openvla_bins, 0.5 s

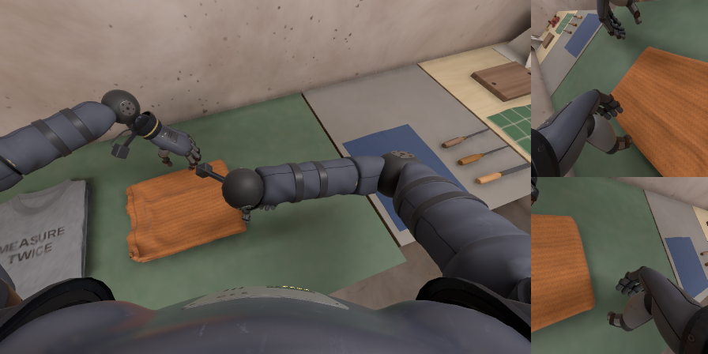R -34 92 592, -14 71 69, 45 -58 68, 45, tips 15 17 124, 21 77 126, 4 77 126, -12 77 122, -28 79 109. L -259 -38 665, -20 49 85, -98 -10 -18, 46, tips 15 -16 124, 21 -77 125, 4 -77 125, -13 -78 121, -27 -80 109. Base. Head 0 60. Camera 1491, 0 -50 -87

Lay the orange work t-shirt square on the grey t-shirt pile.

109 130 126 128 121 115 119 128 128 128 128 128 128 128 128 128 128 128 128 128 128 128 124 130 127 128 127 127 122 128 128 128 128 128 128 128 128 128 128 128 128 128 128 128 128 128 115 128 128
